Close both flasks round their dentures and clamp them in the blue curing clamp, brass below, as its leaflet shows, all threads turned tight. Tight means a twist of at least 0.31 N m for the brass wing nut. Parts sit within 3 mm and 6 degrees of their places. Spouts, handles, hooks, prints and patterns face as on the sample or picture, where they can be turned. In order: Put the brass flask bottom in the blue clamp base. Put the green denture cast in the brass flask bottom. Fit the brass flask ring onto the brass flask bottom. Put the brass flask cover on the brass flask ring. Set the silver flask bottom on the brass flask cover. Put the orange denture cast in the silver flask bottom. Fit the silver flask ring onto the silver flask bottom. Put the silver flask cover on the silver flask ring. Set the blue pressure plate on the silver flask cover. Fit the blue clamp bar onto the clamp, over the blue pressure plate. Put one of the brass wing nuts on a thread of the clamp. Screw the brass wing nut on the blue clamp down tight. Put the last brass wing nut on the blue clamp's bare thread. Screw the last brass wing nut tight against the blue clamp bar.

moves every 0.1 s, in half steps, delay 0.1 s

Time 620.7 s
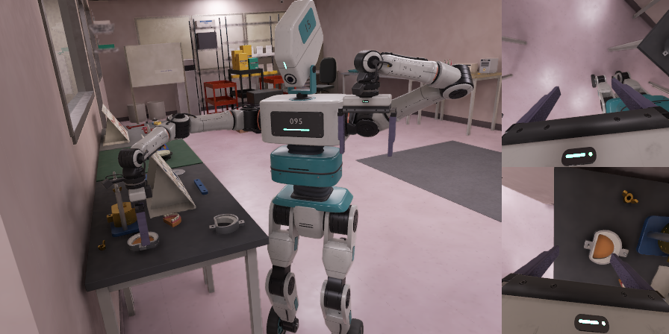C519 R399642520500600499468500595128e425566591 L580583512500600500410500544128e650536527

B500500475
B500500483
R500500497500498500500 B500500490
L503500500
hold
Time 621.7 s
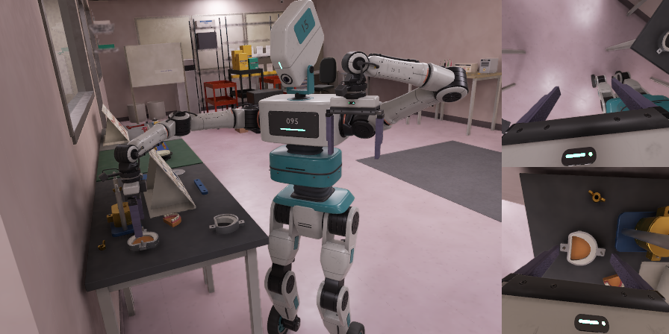C519 R392643533500600499475500597128e424567601 L571582510500600500415500552128e643536519

R505530493500498500500
R503528497
R500524500
R500514500
hold
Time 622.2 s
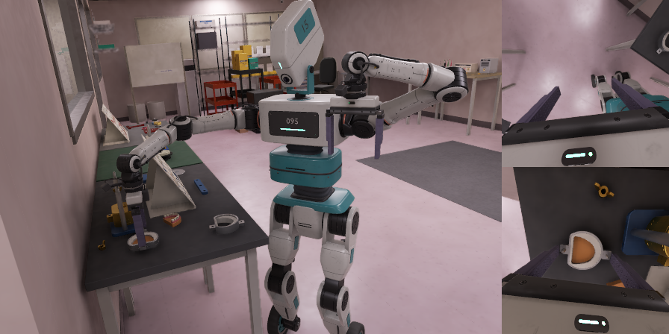C519 R394651531500600500474500596128e425571598 L571582510500600500415500552128e643536519

hold
R498500501500500500477
hold
hold
hold
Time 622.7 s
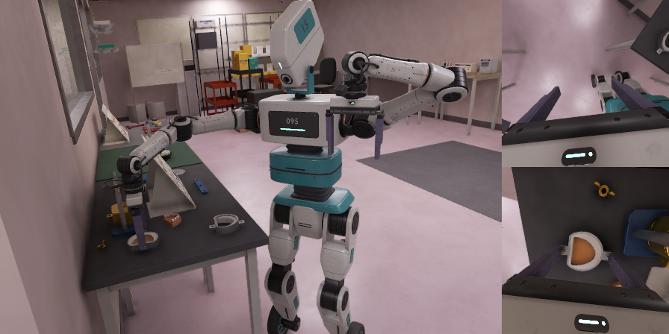C519 R394651531500600500474500596116e425571598 L571582510500600500415500552128e643536519

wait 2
R500490500
R500476500
R500450500
R502426499500502500500
R502408499500510500500
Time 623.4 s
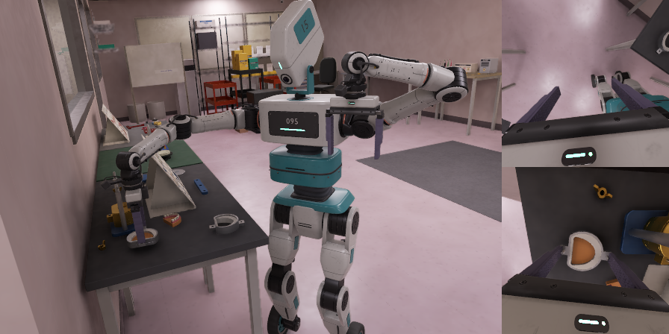C519 R394646532500600500474500596116e425568599 L571583510500600500415500552128e643536519

R500400500500520500500
R500396503500528500500
R501396504500534500500
R501398510500538500500
R500402521500540500500
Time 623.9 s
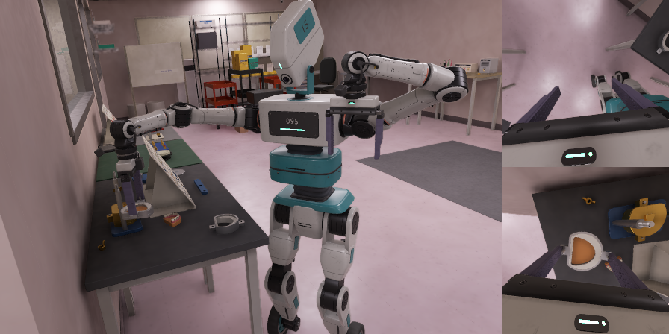C519 R394619532500600500495500600116e426556599 L571582510500600500415500552128e643536519

R498414544500540500500
R495428565500542500500
R491450582500544500500
R484468591500546500500
R467480590502546499500e488492574
